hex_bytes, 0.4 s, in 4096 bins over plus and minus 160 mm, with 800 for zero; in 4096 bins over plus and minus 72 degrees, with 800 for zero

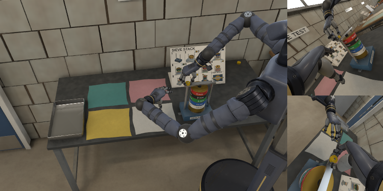R 242 1039 1197, 0 100 0, -99 0 -11, 22, tips 14 27 124, 24 63 125, 6 65 125, -10 42 56, -22 42 51. L 101 1102 1119, 38 82 43, -54 58 -61, 96, tips 15 12 123, 21 -106 124, 4 -106 125, -13 -107 122, -28 -104 102. Base. Camera 1324, -2 69 72, 100 3 0

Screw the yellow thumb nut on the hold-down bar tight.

7F97FE800800801A99ED68058287F47F67EC7FE8027F17FF800800800800800800800800800800800800000800800800800800800800800800800800800800800800800800800
